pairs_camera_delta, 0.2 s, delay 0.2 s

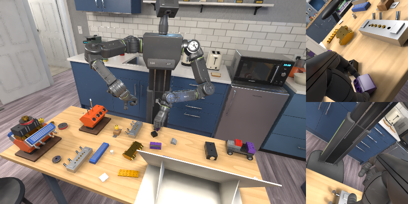R -143 35 940, -4 86 51, 54 -41 73, 22, tips 13 15 90, 14 63 91, 5 37 62, -8 34 55, -18 33 50. L 29 162 977, -4 86 51, 53 -42 74, 19, tips 13 -18 104, 13 -61 106, 5 -37 62, -9 -34 56, -18 -33 50. Base. Camera 1508, 4 -86 -51

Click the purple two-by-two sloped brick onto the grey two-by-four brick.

R: position x=+0 y=+0 z=+0 grip=-1 thumb thumb_x=+0 thumb_y=+1 thumb_z=+0 index index_x=+0 index_y=-1 index_z=+0 middle middle_x=+0 middle_y=+0 middle_z=+0 ring ring_x=+0 ring_y=+0 ring_z=+0 little little_x=+0 little_y=+0 little_z=+0 | L: position x=+0 y=+0 z=+0 grip=-17 thumb thumb_x=+1 thumb_y=-12 thumb_z=-3 index index_x=+2 index_y=+14 index_z=-4 middle middle_x=+0 middle_y=+0 middle_z=-3 ring ring_x=+0 ring_y=+0 ring_z=-2 little little_x=+1 little_y=+0 little_z=-2
